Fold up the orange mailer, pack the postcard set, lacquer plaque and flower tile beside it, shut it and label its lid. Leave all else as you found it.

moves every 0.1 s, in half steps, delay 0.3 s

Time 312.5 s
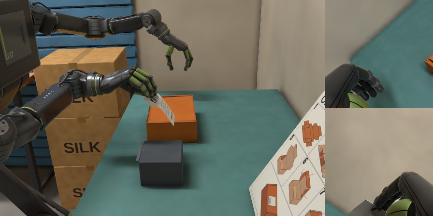C522 R492578482580560495560420497000t515544624i520553626m504554624r488549620l472550609e413578415 L515590586500600500402500519043t515482624i521424626m504424625r488423622l473422609e425552627

R515504603499498494500e534514596
R515504603501498494500e530508596
R514502594501498494500t503526487i499480491e523504590
R507500556
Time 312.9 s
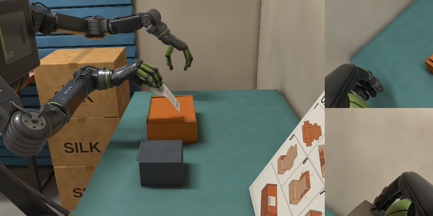C522 R496579505583555496555417498000t515544624i520553626m504554624r488549620l472550609e422583436 L515590586501600500402500518043t515482624i521424626m504424625r488423622l473422609e425552627

hold
R497498495
hold
R498498498
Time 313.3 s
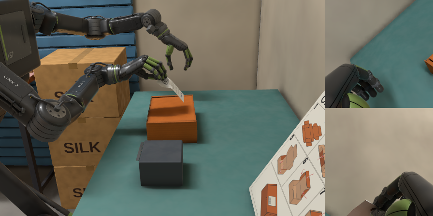C522 R499580522585553497553415498000t516544624i521553626m504554624r488549620l472550609e425583448 L515590587501600500402500518043t515482624i521424626m504424625r488423622l473422609e425552627

hold
R500514500500500492500
R500544498498500479500
R501558496498498477500
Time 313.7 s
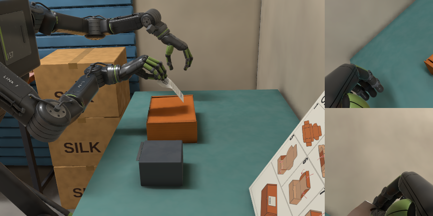C522 R498580522585553497553415498000t516544624i521553626m504554624r488549620l472550609e425583448 L515590586501600500402500519043t515482624i521424626m504424625r488423622l473422609e425552627

R498548498
R494538499
R490538500e493508507
R486538499e493508507
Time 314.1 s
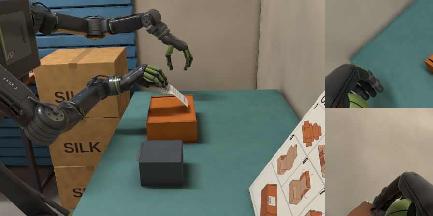C522 R499588521591542497542409499000t516544624i521553626m504554624r488549620l472550609e421587449 L515590586501600500402500518043t515482624i521424626m504424625r488423622l473422609e425552627

R486534499e491510506
R488530498e491510506
R490522498e493506507
R492514498
